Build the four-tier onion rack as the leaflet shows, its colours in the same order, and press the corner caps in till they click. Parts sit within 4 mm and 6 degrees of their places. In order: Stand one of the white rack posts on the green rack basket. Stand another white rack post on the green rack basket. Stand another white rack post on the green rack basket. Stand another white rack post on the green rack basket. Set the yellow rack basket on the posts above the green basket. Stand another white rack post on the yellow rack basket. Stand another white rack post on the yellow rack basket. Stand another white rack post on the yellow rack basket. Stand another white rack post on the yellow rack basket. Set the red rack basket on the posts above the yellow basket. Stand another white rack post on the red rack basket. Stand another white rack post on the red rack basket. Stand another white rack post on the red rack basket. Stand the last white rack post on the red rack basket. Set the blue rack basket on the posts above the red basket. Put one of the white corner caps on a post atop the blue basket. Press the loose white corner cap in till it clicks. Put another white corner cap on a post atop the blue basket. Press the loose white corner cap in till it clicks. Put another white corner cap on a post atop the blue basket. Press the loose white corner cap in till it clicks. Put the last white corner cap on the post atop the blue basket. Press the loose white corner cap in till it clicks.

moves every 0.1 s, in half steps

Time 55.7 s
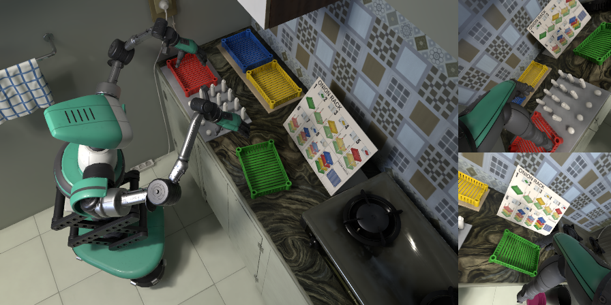C557 R498824489500600499599500510096t515488623i521606624m504606625r487607622l472604602e440820422 L456821577500600499401500488096t515512623i521394624m504394625r487393622l472396602e375827605

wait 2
Li501500500r500511501l500502501
Li502500500m501500500r500542494l502524507
Lm502500500r502564467l506554496
Li502500500r503553448l507562468
Lr502525453l504539454
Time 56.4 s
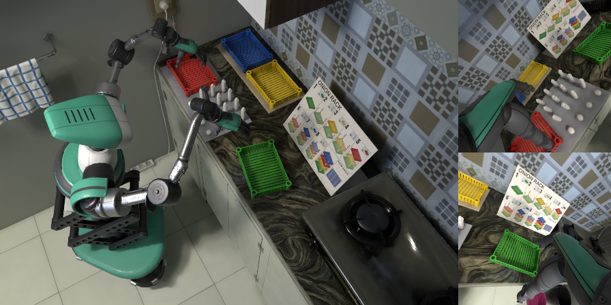C557 R498824489500600499599500510096t515488623i521606624m504606625r487607622l472604602e440820422 L456821577500600499401500488096t515512623i523394624m506394625r489456593l477449599e375827605

Lr501504475l502513465
Ll501500485
Lr500499497l501500497
R497492500 L498492499r500500498l501500498
R496478499e490472498 L496478499l500500498e510494500
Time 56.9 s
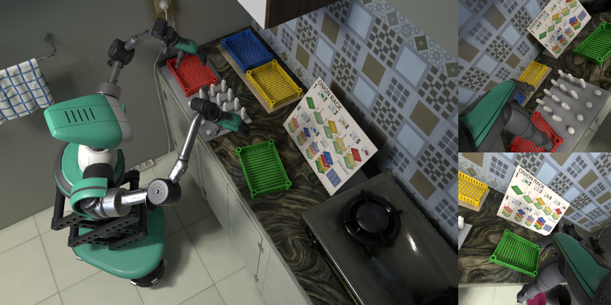C557 R498824489500600499599500510096t515488623i521606624m504606625r487607622l472604602e440819422 L456821577500600499401500488096t515512623i524395624m506394625r490460567l479461563e375827604

R494460498501500498500e481448496 L493462500501500498500e511484498
R494444498e475436497 L493450500500500497500l500500498e511472495
R494444498e477438506 L494446498e516468492
R497444500e477438508 L500446500e513460492
R503458500498500499500e482446505 L503456500l500500499e506462492
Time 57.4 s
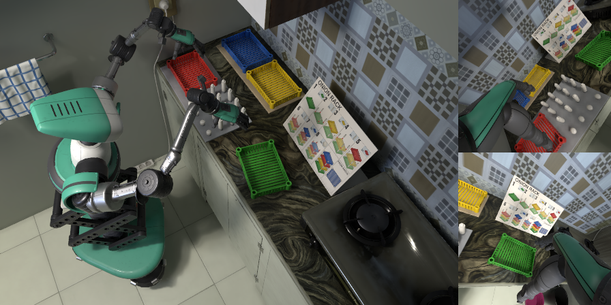C557 R496810489500600500599500510096t515488623i521606624m504606625r487607622l472604602e434804423 L455807577501600499401501488096t515512623i524395624m506394625r490460566l479461560e379820603

R503462500e483448503 L503458500e503462492
R501456498e482446505 L501456498e503460492
R500456500e484448506 L500458500e502462494
R502458501e483448507 L500458500e506462492
R503460500e484450508 L503460500e510466490
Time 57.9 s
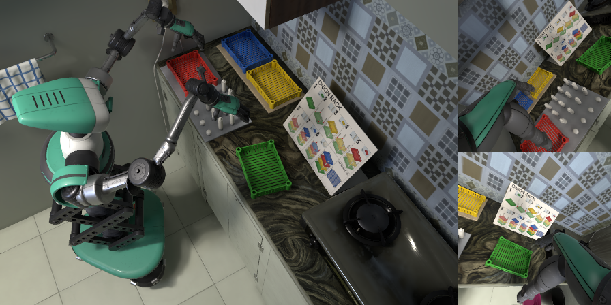C557 R497799489501600499599499511096t515488623i521606624m504606625r487607622l472604602e429790424 L455796577501600499401501488096t515512623i524395624m506394625r490460566l478461560e380810601

R506466499e485456507 L504464501e512472489
R504478501502500501500e490464503 L506476499500500503500e512482489
R503492500e496474499 L504490501e509494491
Le505500496
R501504498
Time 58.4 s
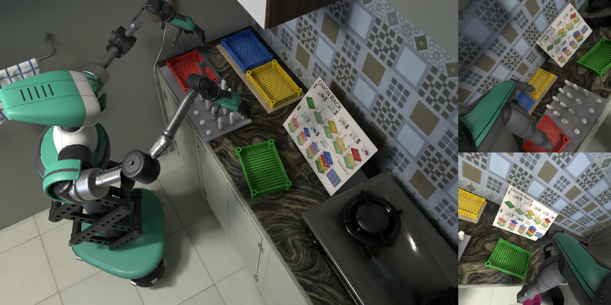C557 R498794489500600500599500511096t515488623i521606624m504606625r487607622l472604602e427782424 L456791577499600499401499488096t515512623i524395624m506394625r490460566l478461560e382806599

R502496501500500500500
R500498500
hold
L498498499 B502497502
B507492505
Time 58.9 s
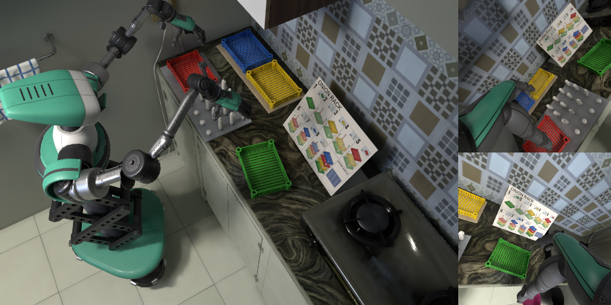C557 R498794490500600500599500511096t515488623i521606624m504606625r487607622l472604602e427781425 L456791577500600499401500488096t515512623i524395624m506394625r490460566l478461560e382806599

B514484509
B521477513
B527471517
B531467520
B535463523
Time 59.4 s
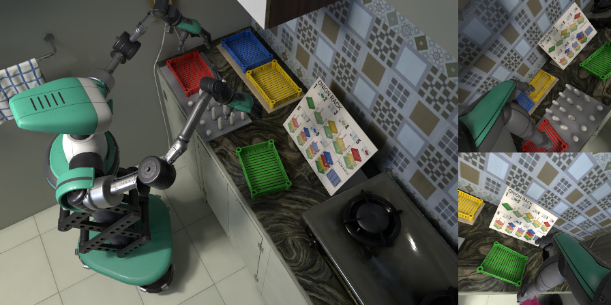C557 R510794486500600500599500516096t515488623i521606624m504606625r487607622l472604602e442781418 L464791572500600499401500483096t515512623i524395624m506394625r490460566l478461560e389806590

B537460524
B539458525
B539458525
B538459525
B536461524
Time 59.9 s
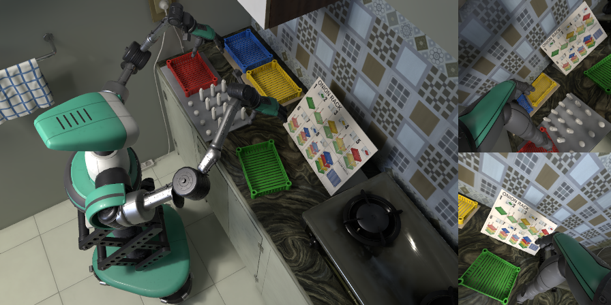C557 R532794482500600500597500525096t515488623i521606624m504606625r487607622l472604602e470781408 L478791563500600499403500474096t515512623i524395624m506394625r490460566l478461560e401806575

B533465522
B529469519
B524474515
B518480512
B511487508
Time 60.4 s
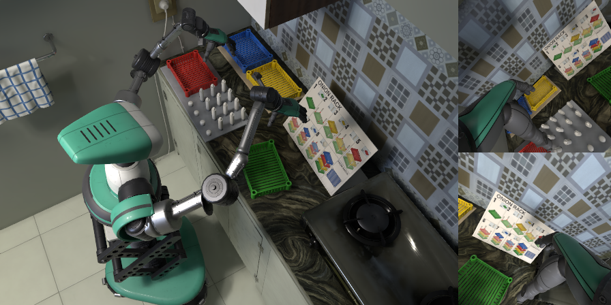C557 R548794481500600500595500531096t515488623i521606624m504606625r487607622l472604602e491781403 L489791558500600499405499468096t515512623i524395624m506394625r490460566l478461560e411806565

B505494504
hold
hold
hold
hold
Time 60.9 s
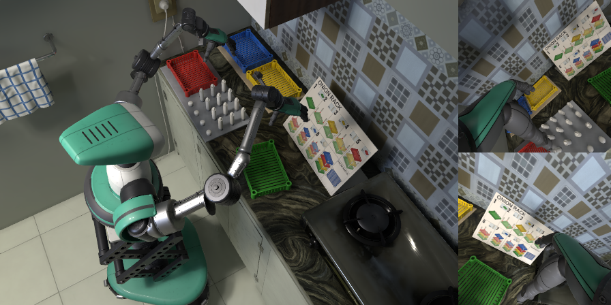C557 R548794482500600500595500532096t515488623i521606624m504606625r487607622l472604602e493781403 L488791558500600499406500467096t515512623i524395624m506394625r490460566l478461560e412806564

hold
R493504478500502500500 L507518497t500495501i500508501m500505500
R484508457500506500500 L513540499500498500500t500490501i500514501m500511500
R476514430500510500500 L521566498500496500500t500489501i500514501m500512500
R473520410500512500500 L531584495t500487500i500511500m500512500
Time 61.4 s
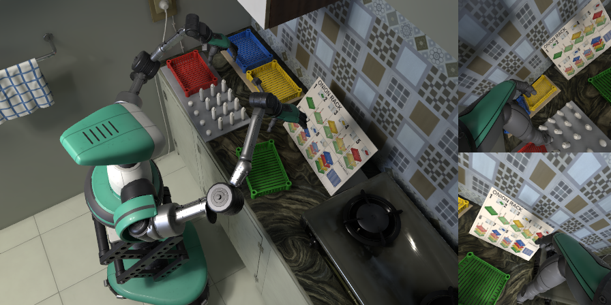C557 R546796473501600500596500528096t515488623i521606624m504606625r487607622l472604602e495782393 L491799558500600499406499466083t515503624i524407626m506403625r490460566l478461560e410809564

R469522398500512503500 L536596494500496500500t500488500i500511500m500512500
R469524395500512503500 L537598496501496498500t500487500i500511500m500512500
R469522395499514502500 L535600495501496498500t500486500i500511500m500512500
R468522397499514502500 L534600497500496500500t500488500i500512500m500512500
R468522397499514502500 L534600497500496500500t500490500i500505500m500512500e493524500
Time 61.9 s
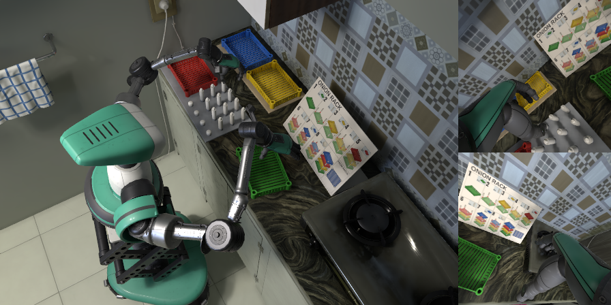C557 R538802446501600500599499516096t515488623i521606624m504606625r487607622l472604602e493788366 L501825557500600500407499463046t515484624i524424626m506421625r490460566l478461560e406819565

R469524395499514502500 L537600496501496498500t500493500i500506500m500505500e496522499
R467524394500514503500 L536600494501496498500t500498500m500504500
R467522394500514503500 L536600494500496500500t500497500
R469520395499514502500 L532596496500496500500t501491498i499506498m500507498r500499499l501499499
R468522397498512503500 L529588496501496498500t500499500i500500499m501501500r500499500l501500500
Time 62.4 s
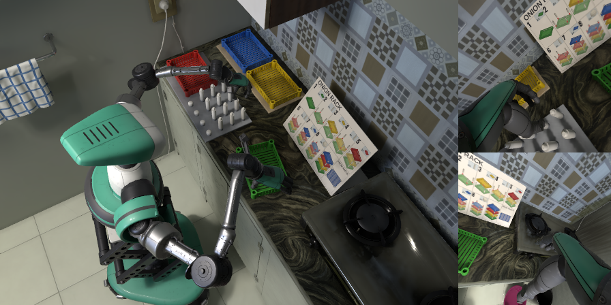C557 R531808419501600501600499503096t515488623i521606624m504606625r487607622l472604602e483796343 L510852556499600500409499459031t515476624i524431625m506430625r490460566l479461560e407826564

R468522397499512502500 L521568498t500501500i500499500
R469522395499514502500 L510548500r500500501
R469522395499514502500 L503524500m500499500
R468522397499514502500 L500506500500498500500
R468522397500514500500
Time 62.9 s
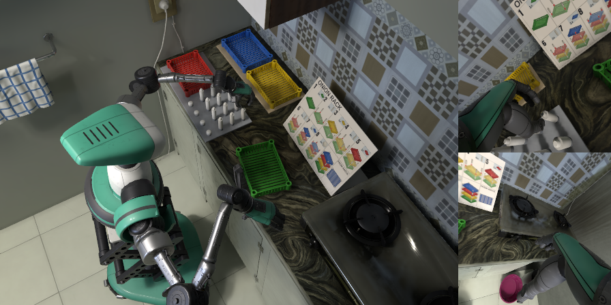C557 R523814391500600501600500491096t515488623i521606624m504606625r487607622l472604602e464806325 L513863556500600500409500458032t515477624i524430625m507430625r490460566l479461560e408830563

R469522398500514500500
R471520399499514502500
R472520407497512500500
R477516428497510500500e439532486 L500500500e500498500
R484510450 Le497496500
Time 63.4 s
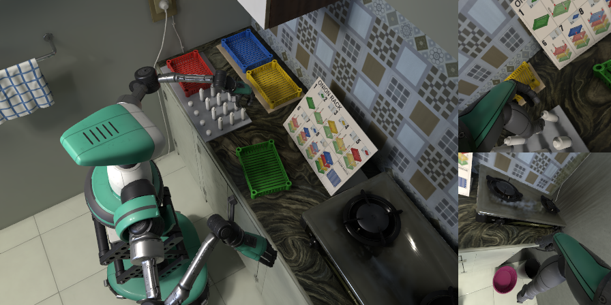C557 R516820367500600500598500479096t515488623i521606624m504606625r487607622l472604602e443816317 L513863556500600500409500458032t515477624i524430625m507430625r490460566l479461560e408829563

R494504474500502500500
R499502492 L500500500
hold
hold
hold
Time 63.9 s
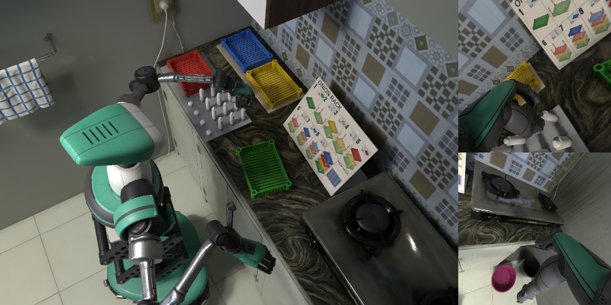C557 R515821363500600500598500479096t515488623i521606624m504606625r487607622l472604602e440817316 L513863556500600500409500458032t515477624i524430625m507430625r490460566l479461560e408829563

hold
hold
R499498502 L499498502
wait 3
L498514499
L497532500t500498500i500502500m500502500
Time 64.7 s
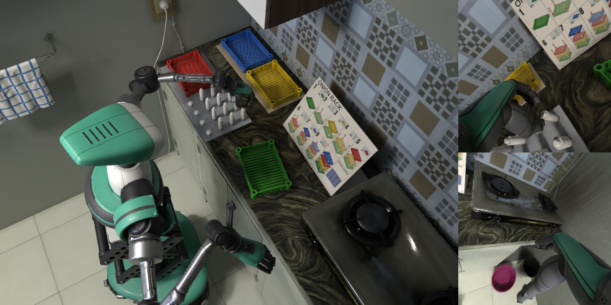C557 R515821363500600500598500479096t515488623i521606624m504606625r487607622l472604602e440817316 L513864556500600500409500458032t515477624i524430625m507430625r490460566l479461560e408829563

L499546502t500496500r500500499l500500499
L500550503t500498500r500500499
L499546502t500494500i500506500m500506500r499500500
L500534500t500493500i500505500m500507500r500500501
L498518499t500495499i500502499m500502499r500499500
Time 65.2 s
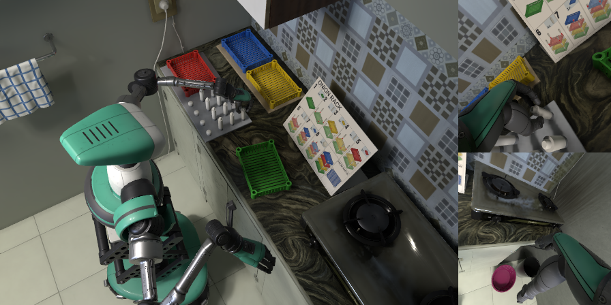C557 R515821364500600500598500479096t515488623i521606624m504606625r487607622l472604602e440817316 L512875556500600500409500458020t515471624i524435625m507436625r490460566l479461559e407832563

Lt499500500i500502500m500501500r501500500
L500500500t500497500i500504500m500504500
Lt500498501i500503501m500504501l500500501
Lt500497500i500504500m500504500r499500500
L500496500t500495498i500502499m500501499l500499500
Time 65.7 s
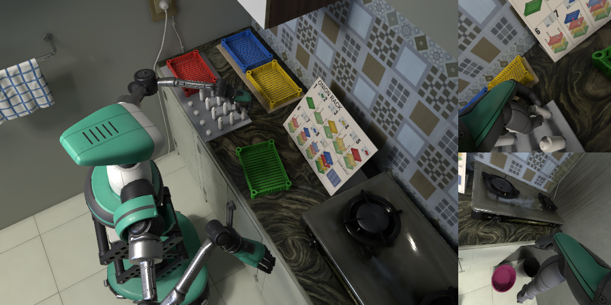C557 R515821363500600500598500479096t515488623i521606624m504606625r487607622l472604602e440817316 L512876556500600500409500458016t515469625i524438626m507438626r491460566l479461560e407833563

L498478499t501489496i499505498m499504497r500500497l500500498
L501456496t502483494i499507497m499506496r500500497l501500497
L512438476500504500500t502485495r500500497l501500497
L522436452500506500500t501488496m500506498r500500497l501499497
R501500498 L536456425500510500500t501491498i499506499m500504499r500500497
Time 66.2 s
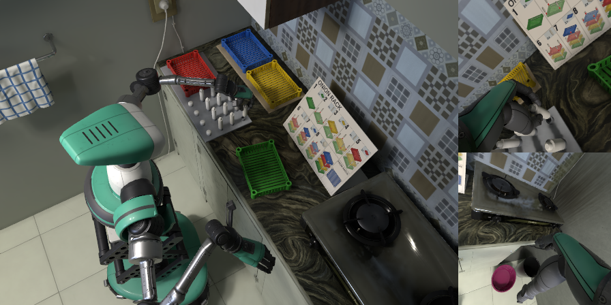C557 R515821364500600500598500479096t515488623i521606624m504606625r487607622l472604602e440817316 L515865551500600500408500460013t515467623i524439625m506439624r490460562l479461556e411831562

L546482407500514500500r500500497l500500498e565506477
L549496400500514500500r500500497l500500498e570506471
L549496400500514500500i498506498l500500498
L548496397500514500500
L547498398500514500500r500499498l500499498
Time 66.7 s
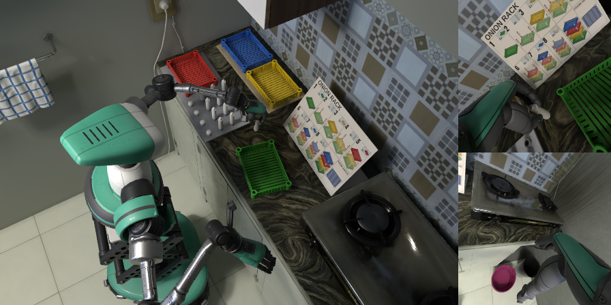C557 R515821363500600500598500479096t515488623i521606624m504606625r487607622l472604602e440817316 L528862526500600500404500472014t515468624i524439625m506439625r490460559l479460553e429833554

L547496398500516500500
L549496400501516498500
L550498398500514497500t500490497r499499499l500499499e562494443
L547498398498514499500t500489497
L547496398500514500500t501487496i499507497m500505498r500499499
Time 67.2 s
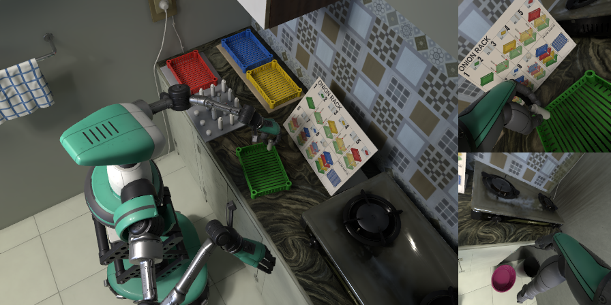C557 R515821363500600500598500479096t515488623i521606624m504606625r487607622l472604602e440817316 L541862499500600500401500485013t515467624i523439625m506439625r490459557l478459551e446833540

L547496398500514500500t501486495i499508497m500506498r500498499
L547496398500514497500t502485495
L549498400500514497500
L546498403500514500500
L540500411500514500500
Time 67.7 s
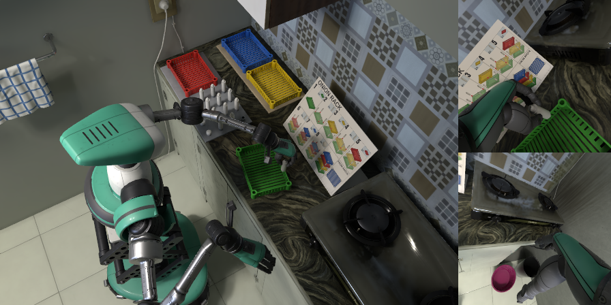C557 R515821363500600500598500479096t515488623i521606624m504606625r487607622l472604602e440817316 L554861473499600500400499498013t515467624i524439625m506439625r490457556l478458551e460829518

L529512437500510497500e519486445
L516524467
L506518492
Lt501488497i499507498m500505498
Lt501491497i499506498m500504498
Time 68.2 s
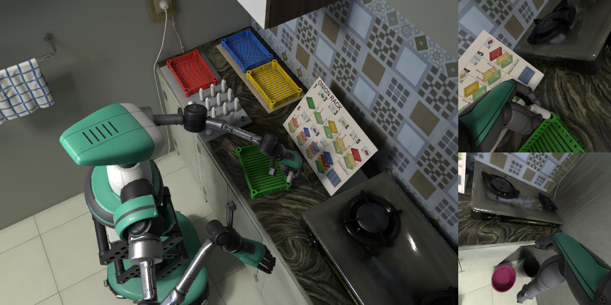C557 R515821363500600500598500479096t515488623i521606624m504606625r487607622l472604602e440817316 L558865464500600500400500502013t515467624i524439625m506439625r490457556l478458551e463828510

hold
L500500500
L500510503500500497500t501490497
L501518506498500496500
L499520504
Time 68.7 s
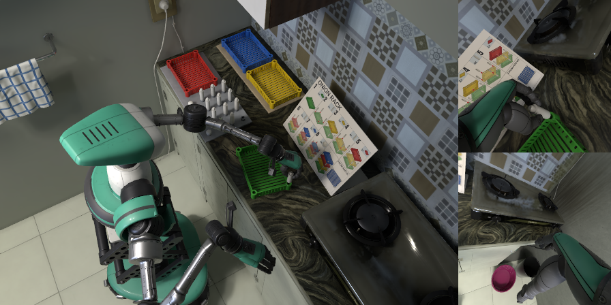C557 R515821363500600500598500479096t515488623i521606624m504606625r487607622l472604602e440817316 L559866464502600500400502502013t515468624i524439625m506439625r490457556l478458551e462830511

L500518503
L500516500
L500514500
L499514502
L499514502
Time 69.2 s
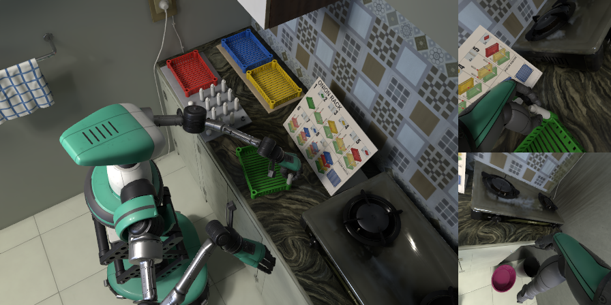C557 R515821363500600500598500479096t515488623i521606624m504606625r487607622l472604602e440817316 L559871465502600499400502502013t515468624i524439625m506439625r490457556l478458551e461832511

hold
hold
L500498500501500498500
hold
hold
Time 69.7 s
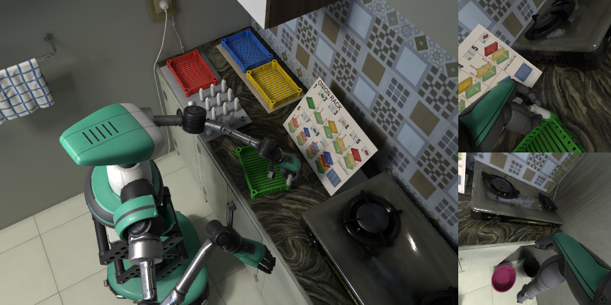C557 R515821363500600500598500479096t515488623i521606624m504606625r487607622l472604602e440817316 L559872465503600500400503502013t515468624i524439625m506439625r490457556l478458551e461832511

Lt501492498i499504499m500503499
L500500500t500497500i500501500m500501500
Lt500501500i500499500m500499500
Lt500501500i500499500m500499500
Lt500502500i500498500m500498500
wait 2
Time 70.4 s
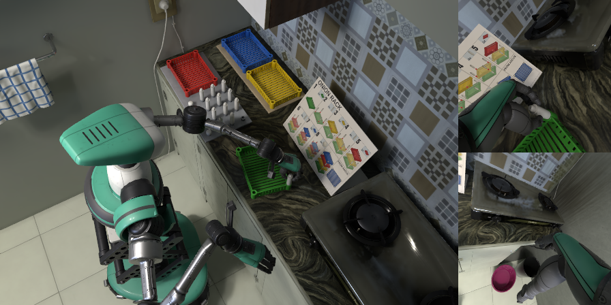C557 R515821363500600500598500479096t515488623i521606624m504606625r487607622l472604602e440817316 L559872465503600500400503502019t514470624i524436625m506437625r490457556l478458551e461832511

Li500499500m500498500r500501502l500501501
L500496500t500502500i500498500m500497500r500502504l500501504
L500476500t501506500i500494500m500494500r500503505l500501503
L498454503r500501506l501501505
L487434515500498500500m500496500
L476428534500496500500t500502500r500500504l500500503
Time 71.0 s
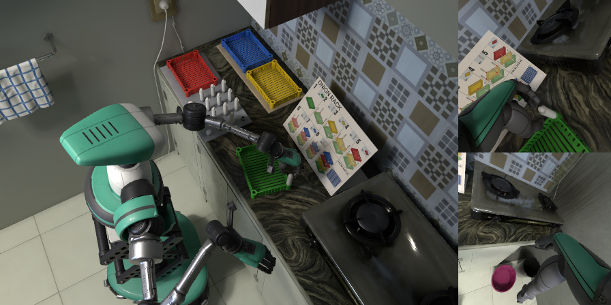C557 R515821363500600500598500479096t515488623i521606624m504606625r487607622l472604602e440817316 L558864466503600500400503502030t515476624i524431625m506430625r490459563l478460556e461830513

L459450562499492502500l500500502
L443482585499488502500r500500502e465508588
L435500596500484503500e453514594
L434506598500484503500r500500501l501500501e446516587
L435504596500486503500e442514579
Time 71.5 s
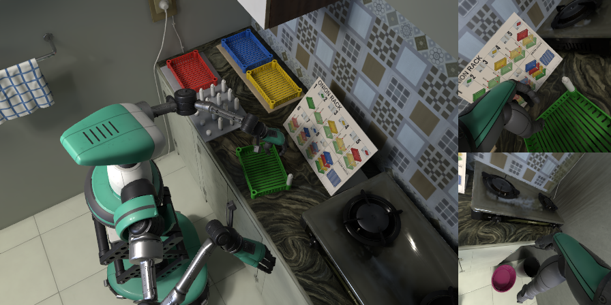C557 R515821364500600500598500479096t515488623i521606624m504606625r487607622l472604602e440817316 L542858489502600500401502489031t515476624i524430625m506430625r490460566l479460559e452831534

L436504594500486503500l500501501e437510576
L436504594499484502500l500501501
L435506596499484502500
L435504596500484503500
L435504596500486503500
